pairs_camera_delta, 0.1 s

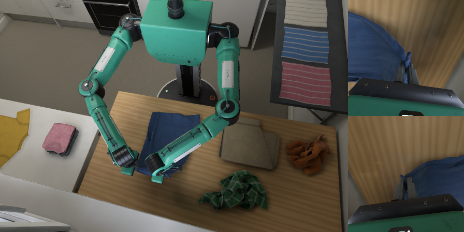R -196 260 1124, 9 44 89, 23 -88 41, 8. L -53 288 1092, 11 44 89, -23 88 -41, 8. Base. Camera 1984, -9 -43 -90

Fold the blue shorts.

R: position x=+2 y=-28 z=-15 rotation rx=+0.2 ry=+0.1 rz=-0.1 grip=-3 | L: position x=+2 y=-29 z=-15 rotation rx=+0.2 ry=+0.1 rz=+0.1 grip=-4 | base forward=+0 left=+0 turn_left=+0.0
